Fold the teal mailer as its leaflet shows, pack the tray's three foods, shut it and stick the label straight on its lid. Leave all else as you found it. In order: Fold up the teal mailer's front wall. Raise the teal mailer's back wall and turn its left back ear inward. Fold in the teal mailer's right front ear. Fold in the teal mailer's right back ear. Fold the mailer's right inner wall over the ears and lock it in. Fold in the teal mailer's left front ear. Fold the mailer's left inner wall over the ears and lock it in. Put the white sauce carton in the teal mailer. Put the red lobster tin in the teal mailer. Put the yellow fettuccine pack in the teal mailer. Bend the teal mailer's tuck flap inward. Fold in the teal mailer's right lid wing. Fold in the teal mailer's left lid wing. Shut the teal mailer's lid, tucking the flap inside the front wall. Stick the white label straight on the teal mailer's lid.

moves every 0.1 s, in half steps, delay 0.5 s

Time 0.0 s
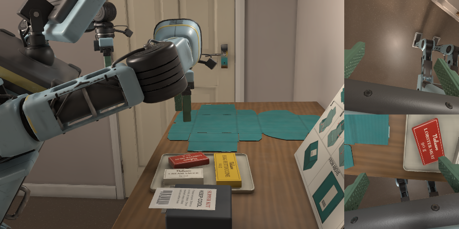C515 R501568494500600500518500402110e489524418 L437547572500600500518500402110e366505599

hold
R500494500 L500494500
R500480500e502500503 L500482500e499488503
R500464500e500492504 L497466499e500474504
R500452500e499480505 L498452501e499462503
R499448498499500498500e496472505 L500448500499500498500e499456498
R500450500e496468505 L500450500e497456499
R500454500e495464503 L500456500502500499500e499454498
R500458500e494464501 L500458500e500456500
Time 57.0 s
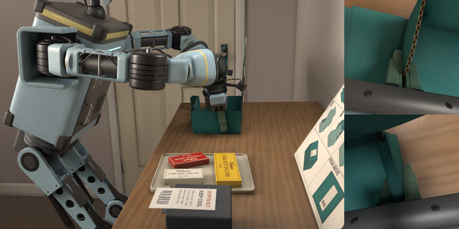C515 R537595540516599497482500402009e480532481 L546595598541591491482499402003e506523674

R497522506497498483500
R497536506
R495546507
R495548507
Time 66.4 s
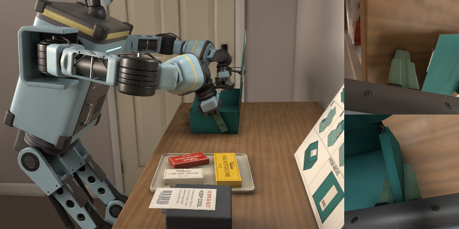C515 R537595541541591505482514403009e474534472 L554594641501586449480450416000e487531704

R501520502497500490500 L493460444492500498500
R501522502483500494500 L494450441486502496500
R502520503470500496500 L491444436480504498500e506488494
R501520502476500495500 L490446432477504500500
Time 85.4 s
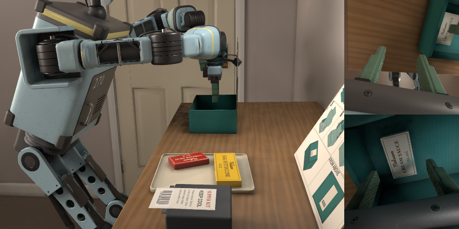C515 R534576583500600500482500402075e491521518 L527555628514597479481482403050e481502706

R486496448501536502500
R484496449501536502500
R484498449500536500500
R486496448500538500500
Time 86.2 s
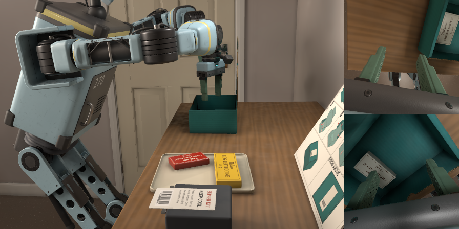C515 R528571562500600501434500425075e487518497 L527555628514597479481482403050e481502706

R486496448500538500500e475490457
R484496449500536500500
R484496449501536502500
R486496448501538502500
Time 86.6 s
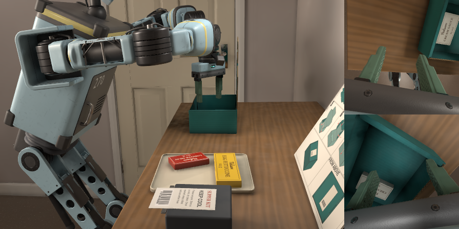C515 R525571551500600500416500446075e483517487 L527555628514597479481482403050e481502706

R486500448500538500500
R486502448500536500500
R484504449500536500500
R484506449500536500500
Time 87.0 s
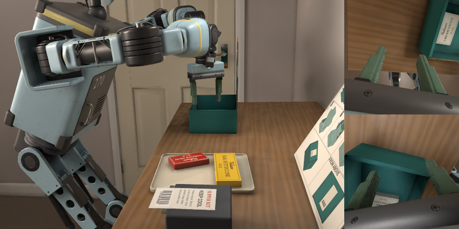C515 R522570539500600500404500472075e478516477 L527555628514597479481482403050e481502706

R487508450500536500500
R487508450500538500500
R486506448500538500500
R486506448500536500500e464500470
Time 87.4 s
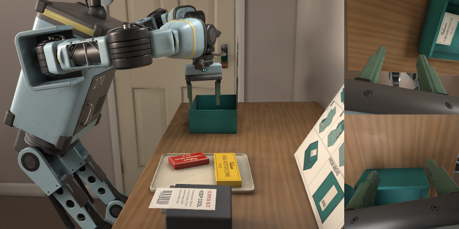C515 R519570528500600500400500500075e471516468 L527555628514597479481482403050e481502706

R484508449498536501500e466498473
R486506448500538500500e464498474
R486506448500538500500
R486506448500536500500
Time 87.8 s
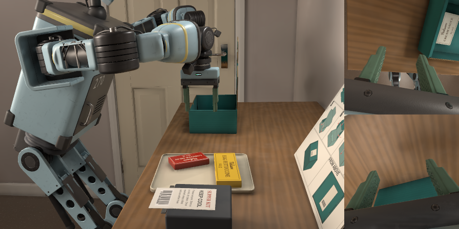C515 R516571517500600500404500528075e464518460 L527555628514597479481482403050e481502706

R484510449501536502500
R484508449500538500500
R486510448500538500500 L500500500
R487512450500536500500
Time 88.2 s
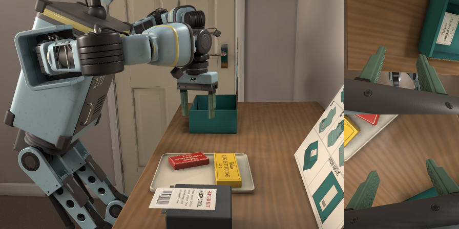C515 R513572505501600500415500553075e456518454 L527555628514597479481482403050e481502706

R487514450500536500500
R485516451500536500500
R485518451500538500500
R487518454500536500500
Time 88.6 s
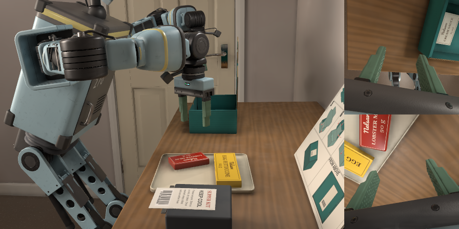C515 R510574494500600500434500575075e448519448 L527555628514597480481482403050e481502706

R493510472500522500500
hold
hold
R501500502
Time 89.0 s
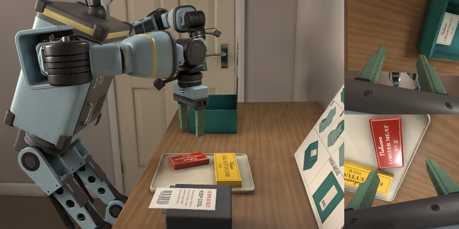C515 R507578483500600500456500590075e440521445 L527555628514597479481482403050e481502706

R500506500
R496526498
R493548495
R491556496e497510499
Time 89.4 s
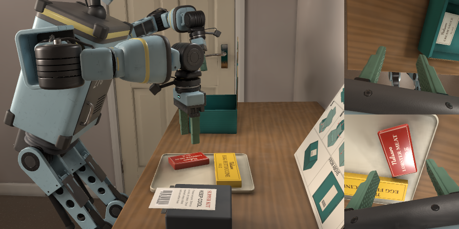C515 R505579478500600501469500595075e436522443 L527555628514597480481482403050e481502706

R494554497
R496544498500500500500
R499538498
R500522500
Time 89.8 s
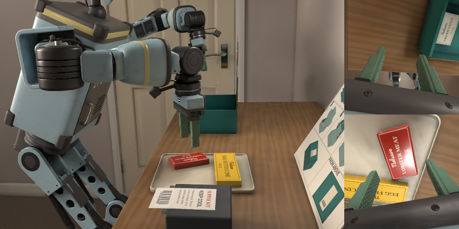C515 R505583478500600500469500595075e436523443 L527555628514597480481482403050e481502706

R500508500
hold
hold
R500500500500500500496
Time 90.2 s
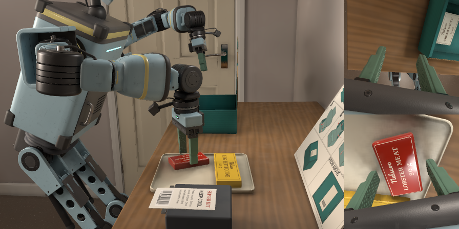C515 R504594477500600500469500595075e435525443 L527555628514597480481482403050e481502706

hold
R500500500500500500496
hold
R500500500500500500496
hold
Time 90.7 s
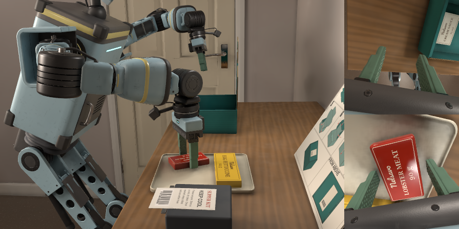C515 R504596477500600500469500595073e435526443 L527555628514597480481482403050e481502706

R500500500500500500496
hold
R500500500500500500496
hold
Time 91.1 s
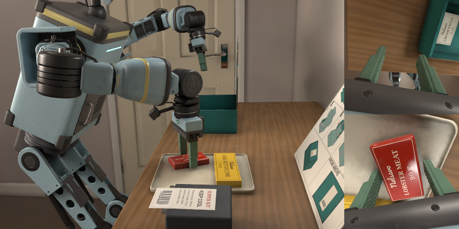C515 R504596477500600500469500595063e435526443 L527555628514597480481482403050e481502706

R500500500500500500496
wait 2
R502468508500498500500
R506436518500494500500
R509420536500482500500
R515422554500470500500
R522434570500466500500e550470522
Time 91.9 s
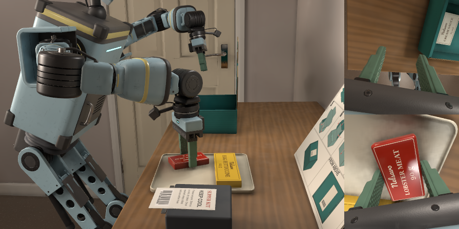C515 R504596477500600500469500595058e435526443 L527555628514597480481482403050e481502706

R526448584498464501500
R527464595498464501500
R530478600500464500500
R531482602502464499500
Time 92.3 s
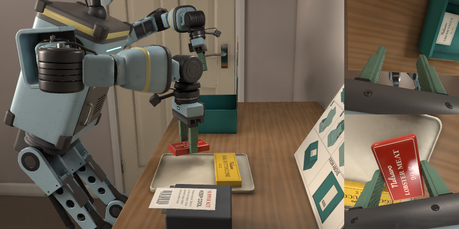C515 R505585481500600500463500593058e437524443 L527555628514597480481482403050e481502706

R532482604502466499500e573482557
R531482605500466500500
R532484604500464500500
R532492604500464500500
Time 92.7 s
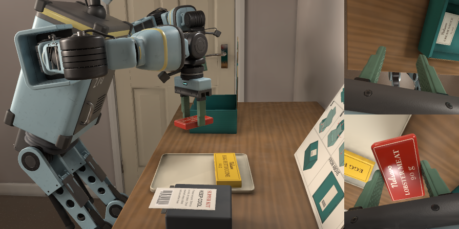C515 R510573499500600499440500580058e450518450 L527555628514597480481482403050e481502706

R534498603500464500500
R534504603500464500500
R534506603502464499500
R535508604502464499500
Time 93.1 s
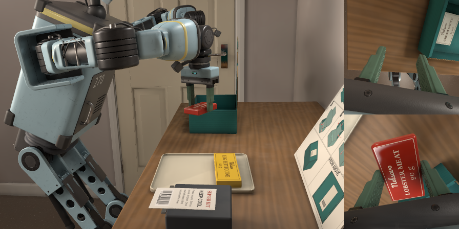C515 R516570521500600500421500561058e466515462 L527555628514597480481482403050e481502706

R533508597500468500500
R521506560500480500500
hold
hold
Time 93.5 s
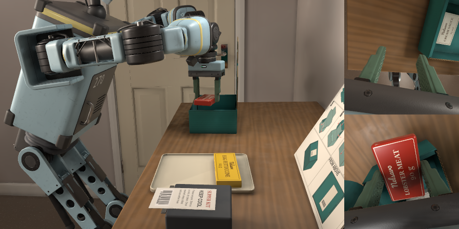C515 R523569544499600500407500537058e480515480 L527555628514597480481482403050e481502706

hold
R500500500
hold
R500516500
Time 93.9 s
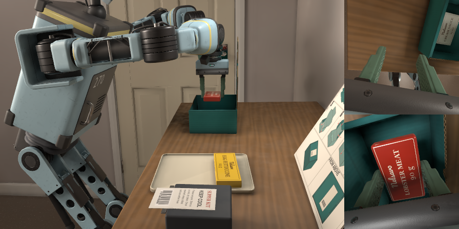C515 R529571563499600500401499516058e487517498 L527555628514597480481482403050e481502706

R500546500e502516499
R501570502
R501576502500502500500
R501568502
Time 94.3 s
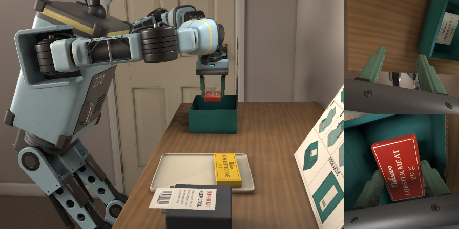C515 R530571563500600500401499516058e487517497 L527555628514597480481482403050e481502706

R499560503
R499546503
R500536500
R500524500
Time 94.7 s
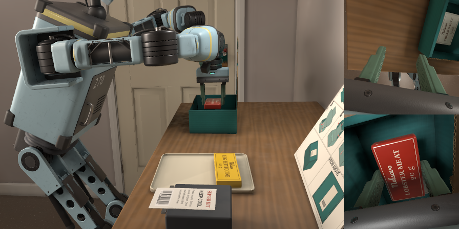C515 R530580563499600500401499516058e488521498 L527556628514597480481482403050e481502706

hold
R500500500
hold
hold
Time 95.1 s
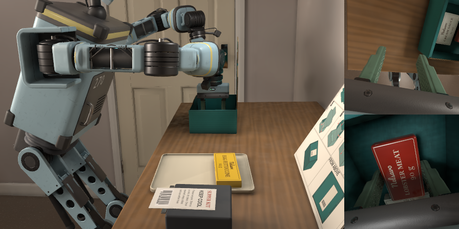C515 R530593564499600500401499517058e488528499 L527555628514597480481482403050e481502706

R500500500500500500513
hold
hold
hold
hold
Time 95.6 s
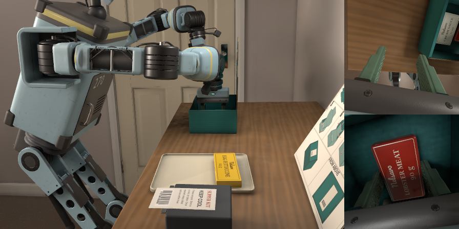C515 R530596564500600500401500517058e488529499 L527555628514597480481482403050e481502706

hold
R500454500500500500505
R499410498
R497396490
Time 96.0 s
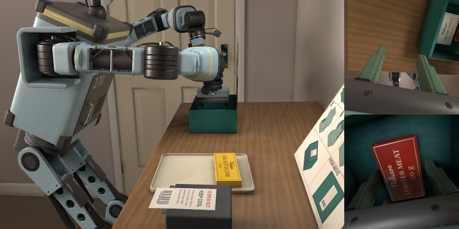C515 R530596564500600500401500517071e488529499 L527555628514597480481482403050e481502706

R490412478
R484436452
R476460426500498500500
R468478410
R466484402500498500500e452486412
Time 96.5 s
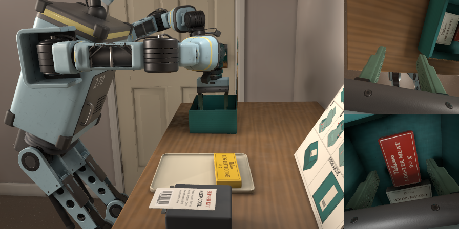C515 R530584563500600500401500517076e488524498 L527555628514597479481482403050e481502706

R470490397500496500500
R478494397
R490502395498498501500
R501508393498498501500
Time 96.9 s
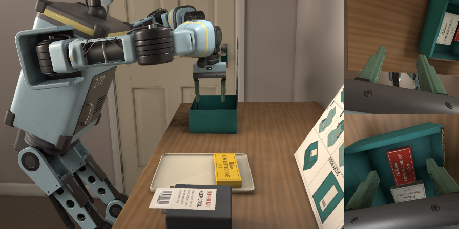C515 R525571551500600500401500516076e484517488 L527555628514597479481482403050e481502706

R508512394499496503500
R510512393
R510512393500498500500e454506460
R510512393499498498500e458500467
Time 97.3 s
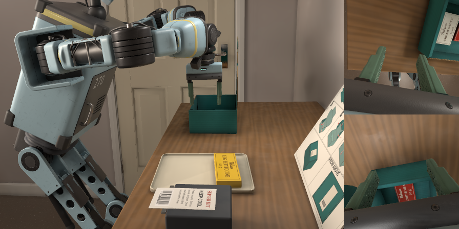C515 R520569529501600500401501514076e473516470 L527555628514597479481482403050e481502706

R510512393
R510514393500498500500
R509520396500496500500
R511518395500496500500
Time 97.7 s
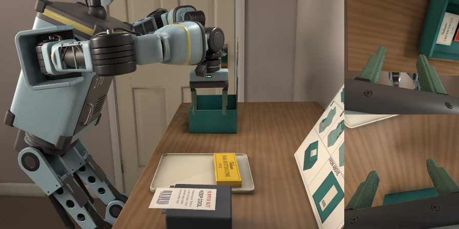C515 R522572506499600500401499512076e462519459 L527555628514597479481482403050e481502706

R509522396
R508526403498498501500
R507518440
R502506480
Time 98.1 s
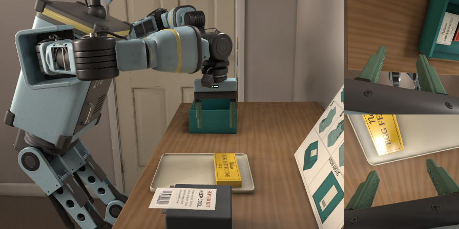C515 R524575483500600501400500510076e453520452 L527555628514597480481482403050e481502706

R500498500499500498500
hold
R501504502
R503526501
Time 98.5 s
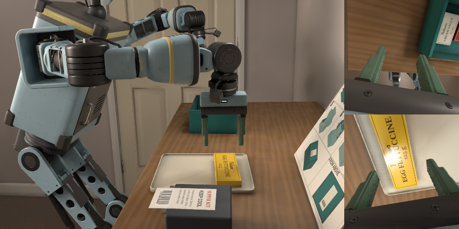C515 R526580461499600500400499508076e450523449 L527555628514597480481482403050e481502706

R505550501500498500500
R504558502
R504554502
R502546503
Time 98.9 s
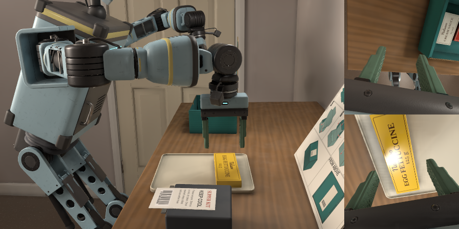C515 R526580461500600500400500508076e449523449 L527555628514597479481482403050e481502706

R501536502e504506502
R500522500
hold
hold
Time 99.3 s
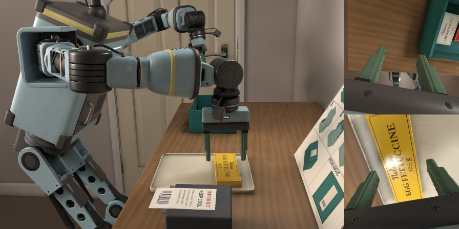C515 R527590461500600500400500507076e450526450 L527555628514597480481482403050e481502706

hold
R499500498500500500496
hold
R500500500500500500496
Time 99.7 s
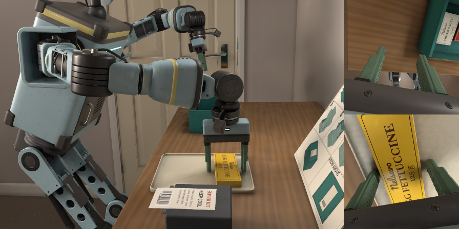C515 R527596461500600500400500507076e451528450 L527555628514597480481482403050e481502706

R500500500500500500496
R500500500500500500496
R500500500500500500496
R500500500500500500496
R500500500500500500496
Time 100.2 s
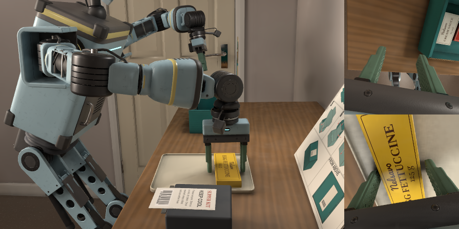C515 R527596461500600500400500507070e451528450 L527555628514597480481482403050e481502706

R500500500500500500496
R500500500500500500496
R500500500500500500496
hold
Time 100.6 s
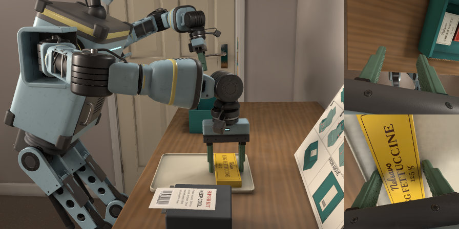C515 R527596461500600500400500507062e451528450 L527555628514597480481482403050e481502706

R500500500500500500496
hold
hold
R499470510
R499440522500500500506
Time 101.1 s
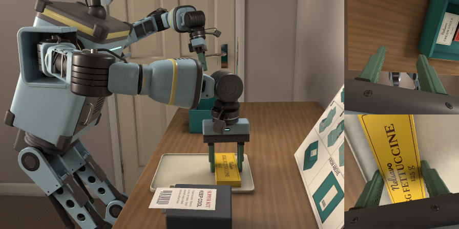C515 R527596461500600500400500507057e451528450 L527555628514597480481482403050e481502706

R496424541
R494426561500502500500
R492436578
R490450591501502502500
R491468600501504502500
R490478607e531484521
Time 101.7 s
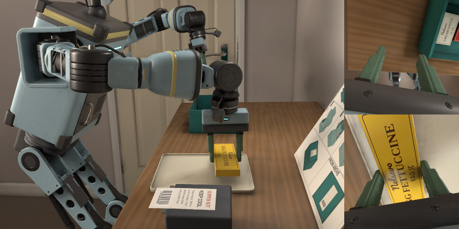C515 R527588464500600500400500507057e451526450 L527555628514597480481482403050e481502706

R489484608500502500500e532486523
R489484608500502500500e538488529
R489486608500502500500e540490533
R489484608502504499500e544488539
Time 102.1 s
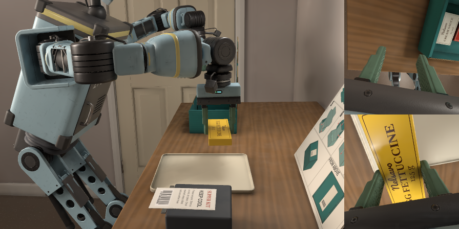C515 R525576482500600500400500509056e452521451 L527555628514597480481482403050e481502706

R489486608e548490546
R493486608500502500500e548486551
R501492606500502500500
R511496607
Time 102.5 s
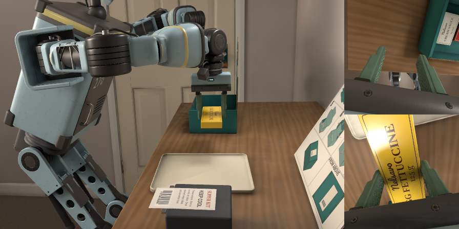C515 R522572505500600500401500510056e460519456 L527555628514597480481482403050e481502706

R520502606501502502500
R528504604500504500500
R532506604502504499500
R532508604
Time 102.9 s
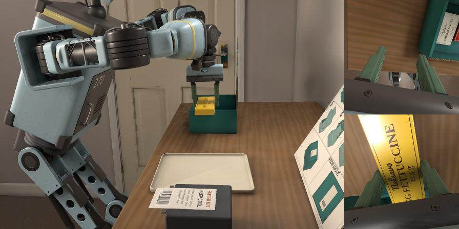C515 R520570528500600500401500513056e470516466 L527555628514597480481482403050e481502706

R532508604500502500500
R531506598
R519504561501502497500
R507500519
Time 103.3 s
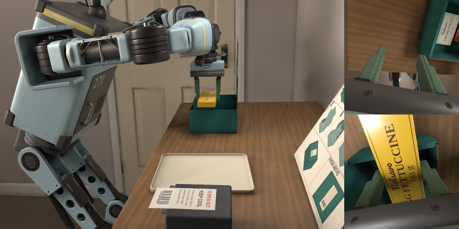C515 R525570551500600499401500515056e482516484 L527555628514597480481482403050e481502706

hold
hold
hold
hold
